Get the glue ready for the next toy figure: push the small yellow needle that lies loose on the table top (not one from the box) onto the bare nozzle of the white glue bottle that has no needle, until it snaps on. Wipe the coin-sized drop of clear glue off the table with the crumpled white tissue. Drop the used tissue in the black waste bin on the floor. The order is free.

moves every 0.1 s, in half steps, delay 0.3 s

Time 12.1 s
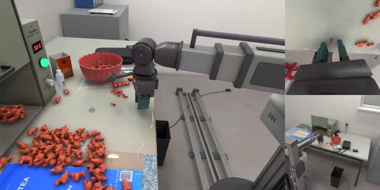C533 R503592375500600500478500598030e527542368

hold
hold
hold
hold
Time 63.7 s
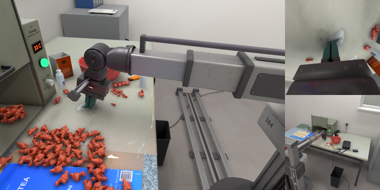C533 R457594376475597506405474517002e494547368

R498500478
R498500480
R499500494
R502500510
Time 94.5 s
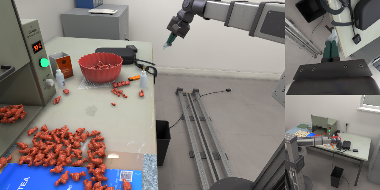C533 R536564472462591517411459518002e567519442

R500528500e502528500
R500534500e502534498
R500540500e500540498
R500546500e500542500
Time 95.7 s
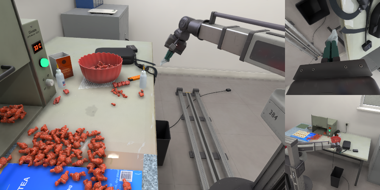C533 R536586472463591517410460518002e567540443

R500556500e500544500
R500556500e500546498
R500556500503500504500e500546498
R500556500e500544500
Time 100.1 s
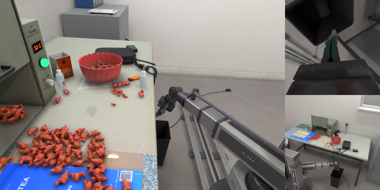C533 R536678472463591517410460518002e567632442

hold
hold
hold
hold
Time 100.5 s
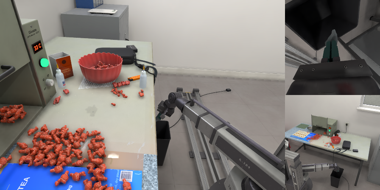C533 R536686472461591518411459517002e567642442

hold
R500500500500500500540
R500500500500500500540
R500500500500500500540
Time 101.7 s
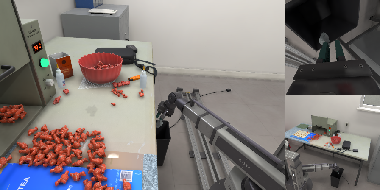C533 R536686472461591518411459517023e568642442

hold
hold
hold
hold
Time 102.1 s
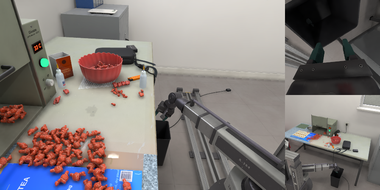C533 R536686472461591518411459517059e568642442

hold
R505502493492496502524
R509502486484492503500
R514502481478488504500
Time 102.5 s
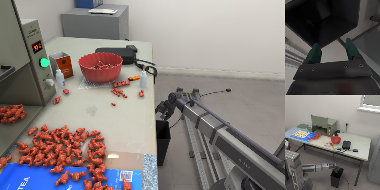C533 R536686472461591518411459517070e568642442

R518500476476486503500
R519498474472486504500
R519494474471484506500
R519492476471484506500
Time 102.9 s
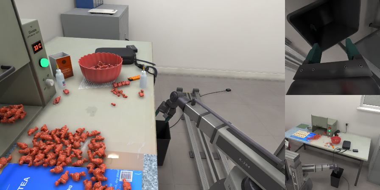C533 R539686469459591504410459516071e570642444

R519490476472486504500
R516490478476488503500
R513488483482490502500
R506492491490494502500
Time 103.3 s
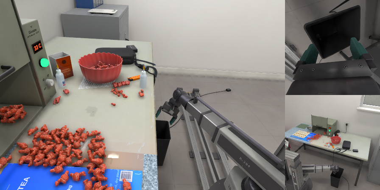C533 R543685464457588481410459515094e574642450

R502498498496498501500
hold
R500500500
hold
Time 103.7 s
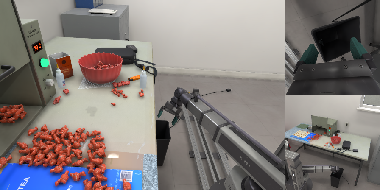C533 R545683461457585469410459514094e576642453

hold
hold
hold
hold
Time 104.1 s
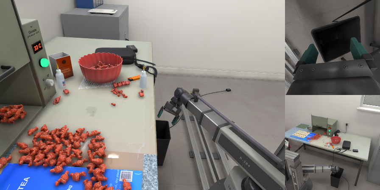C533 R545683461457585469410459514094e576642453

hold
hold
hold
hold
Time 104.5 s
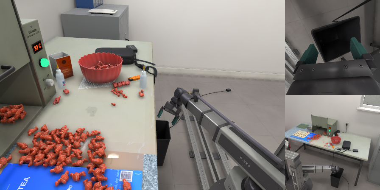C533 R545683461457585469410459514094e576642453

hold
hold
hold
hold
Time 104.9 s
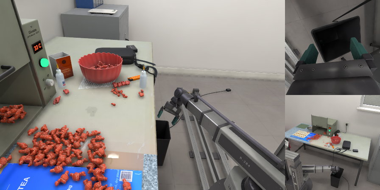C533 R545683461457585469410459514094e576642453

hold
hold
hold
hold
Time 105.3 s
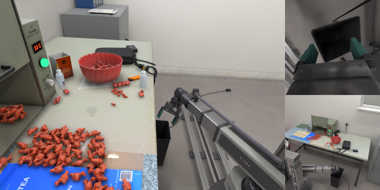C533 R545683461457585469410459514094e576642453

done
